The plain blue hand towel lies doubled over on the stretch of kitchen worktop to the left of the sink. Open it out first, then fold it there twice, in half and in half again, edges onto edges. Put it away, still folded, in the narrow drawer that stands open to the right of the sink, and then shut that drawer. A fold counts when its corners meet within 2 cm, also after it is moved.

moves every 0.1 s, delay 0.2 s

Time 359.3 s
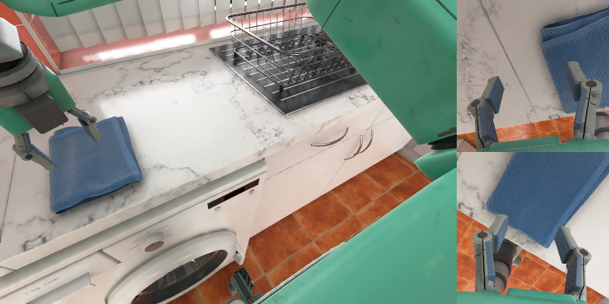C549 R438557309488598515552493585062e523499334 L393557325497600499594503535087e375497243

R504496531498470494500e506515511 L480487463500513499500e480501466
R504499534498469495500e506517511 L482489461499514500508e481503465
R503500535497468495500e503517509 L483489460499514500500e482504464
R502500535497469495500e500516507 L482490459499514500509e484505463
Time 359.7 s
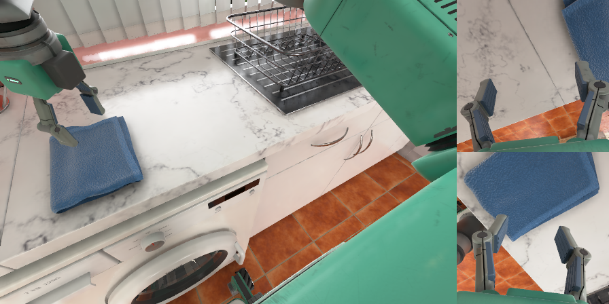C549 R439556321493599509511492599059e525504338 L384553311500600501599500517104e366498227

R502500535497469496500e498515504 L482490458499514500500e485506462
R502500534498470496500e495513502 L483491459499514501504e487508464
R502500528498475496500 L486492467500511501500
R502499520499481497500 L490493476500508500500
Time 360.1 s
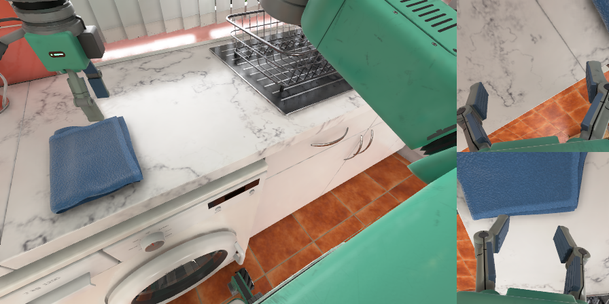C549 R440556336498600502468498595059e526510340 L376549294500600501600500497116e359500210

R502499510500490499500 L496495487499504500500
R502499504500496500500 L500497495
hold
hold
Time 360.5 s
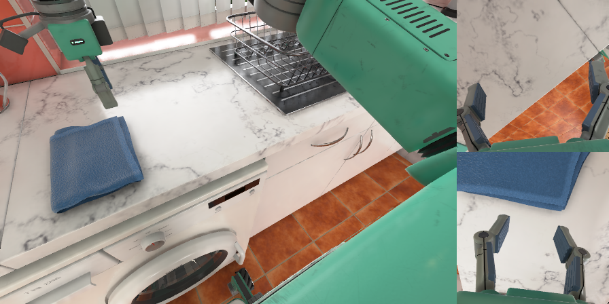C548 R440557341500600500451500587059e525511340 L373548287500600500599500489116e358501204

R493505496
R484512493
R475520490
R470524489501499500500e467517482
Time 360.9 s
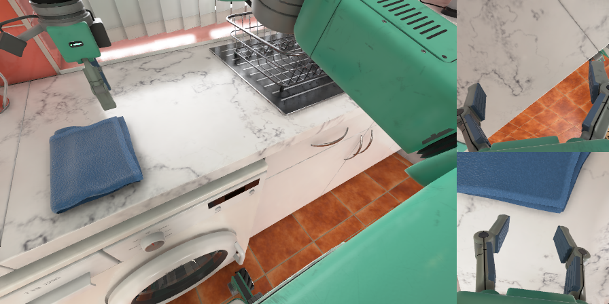C549 R437558341500600500451500587059e524511340 L373548287500600500599500489116e358501204

R471529489e467523482
R476533490
R487532495500500501500
R497527498
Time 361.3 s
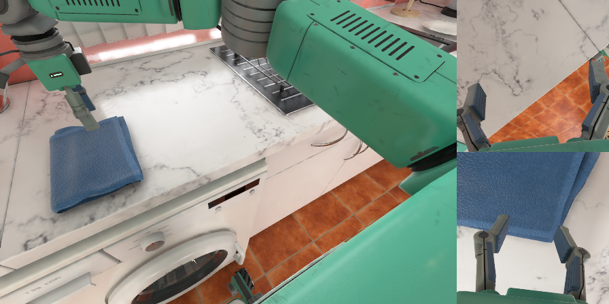C548 R426570337501600500450500587059e512517333 L373548288500600500599500489116e358501204

R502520500
R503514499
R502507499
R502503500
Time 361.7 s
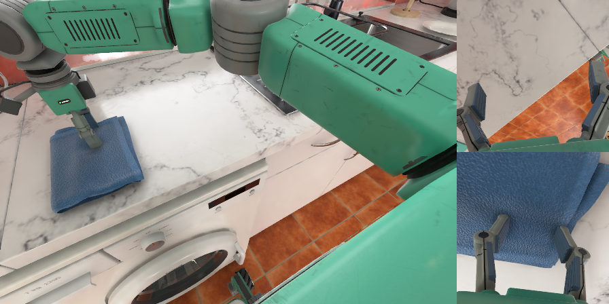C549 R423580336500600500450500587059e509523332 L373548288500600500599500489116e358501204

L501499500
hold
R502502500500500500490
R502502500500500500490
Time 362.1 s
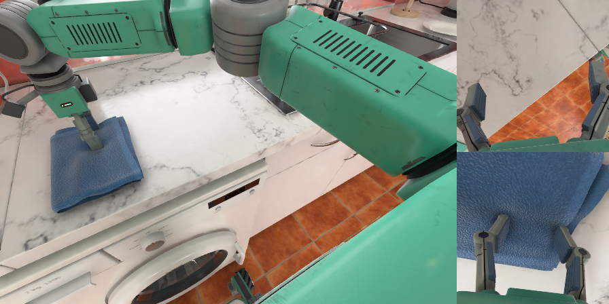C548 R423581336500600500450500587059e509524333 L373548288500600500599500489116e358501205

R502502500500500500490
hold
R502502499500500500490
R502502499500500500490
R502502500500500500490
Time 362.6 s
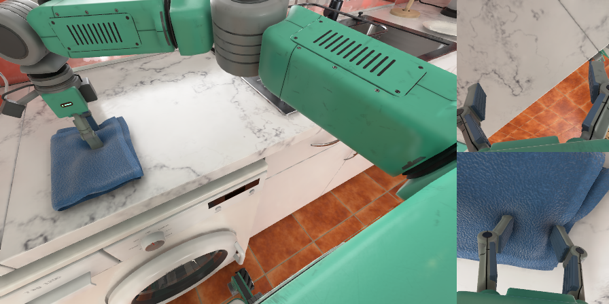C548 R423581336500600500450500587050e509524333 L373548288500600500599500489116e358501205

hold
R502502500500500499490
R502502500500500499490
R502502500500500500490
R502502500500500500490
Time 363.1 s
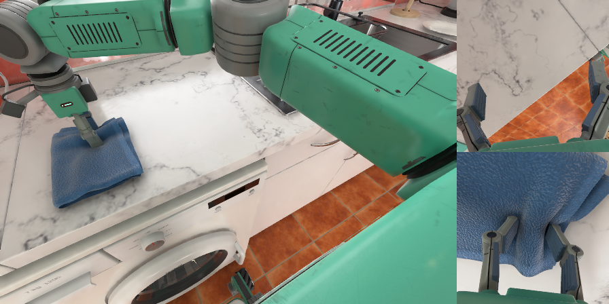C548 R423581336500600500450500587038e509524333 L373548288500600500599500489116e358501205

R502502500500500500490
R502502499500500500490
R502502499500500500490
R502502500500500500490
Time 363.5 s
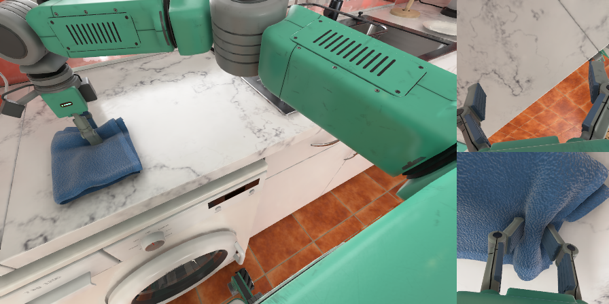C548 R423581336500600501450500587021e509524332 L373548288500600500599500489116e358501205

R502500500499500500490 L502498499
R503491498499500500491e496500498 L502496496
R504479495500500500491e499494498 L504494493
R506464492500500500491e500484497 L506491489
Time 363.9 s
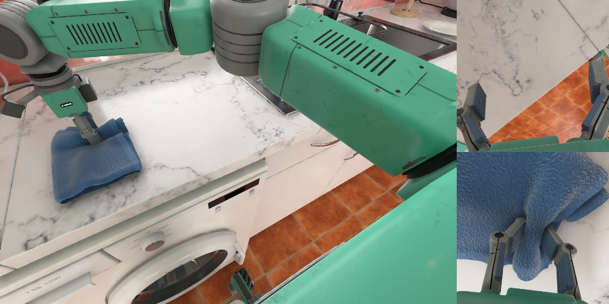C548 R423581336500600500450500587018e509524333 L373548288500600500599500489116e358501204

R509453488e502478497 L509488486
R513450484500501500500e506476498 L512487486
R517453481e508478500 L515488490
R521456479 L518489494
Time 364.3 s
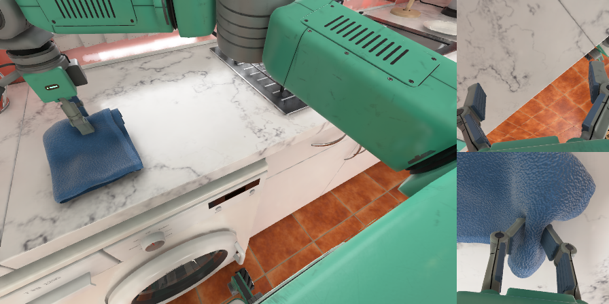C549 R425569333500600500450500587018e511518332 L375545284500600500599500490116e358500201

R524458477 L521489496
R527460476 L521489496
R530462479499501499500e517481503 L520488495
R537469488e524487509 L517490494
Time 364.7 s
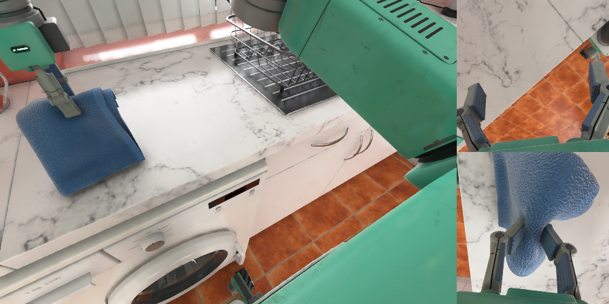C548 R433551325500600501451499587018e517507334 L381541281500600500599500489116e359498200

R544476498e534484511 L513492493500499500500
R548484508e542482512 L509494493500498500500
R550489514e545488513 L506494492
R550493517e545497515 L504494492500498500500
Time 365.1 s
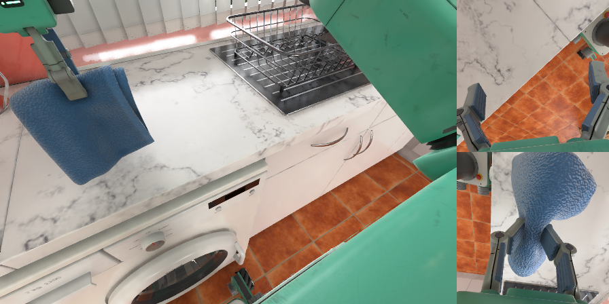C548 R446538320500600501451499587018e529499337 L388538279500600500599500490116e360496200

R550495518e544502514 L503495491
R549494517e544504512 L504495491500498500500
R550494517 L504495491
R550493517e547495502 L504495492500499500500
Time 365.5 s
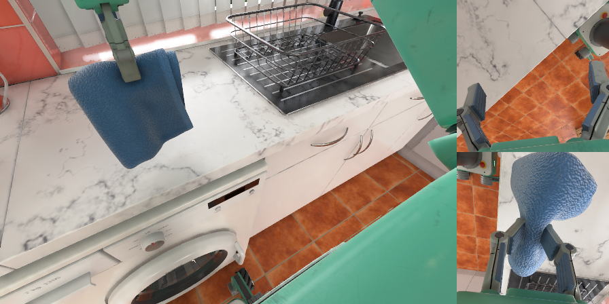C549 R468535327500600500451500587018e553496344 L389536275500600500600500493116e360496196

R550493517 L504496492500498500500
R549493517 L504496491
R549494517 L504495491500498500500
R549494517e546500493 L503495492
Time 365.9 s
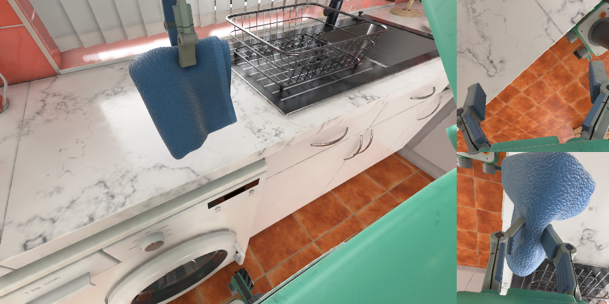C549 R488533334500600500451500587018e574495345 L390535272500600501600500495116e359496193

R547494516 L503495492499499500500
R539494512 L503496493499499500500
R527496509e522502494 L503497495500499500500
R514497505e511499496
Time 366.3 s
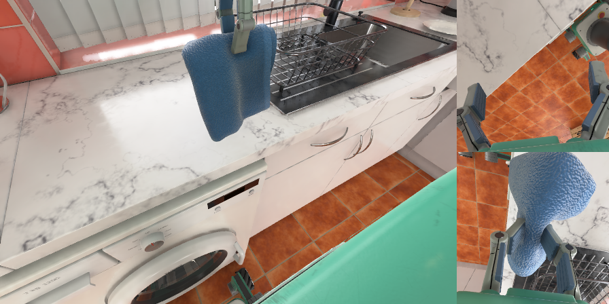C548 R507531341500600500451500587018e591497342 L391533268500600500600500497116e359496191

Re503498498
L500498499
hold
L501498499
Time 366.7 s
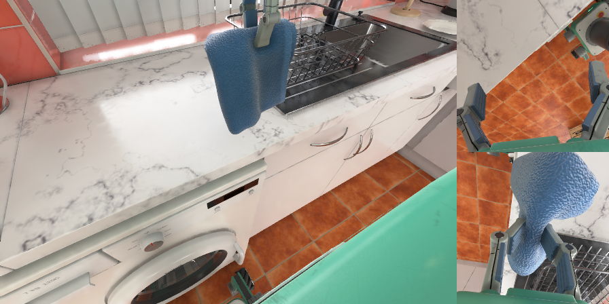C549 R512530343500600500451500587018e594496340 L391533268500600500600500498116e359496191

hold
hold
R500499498
hold
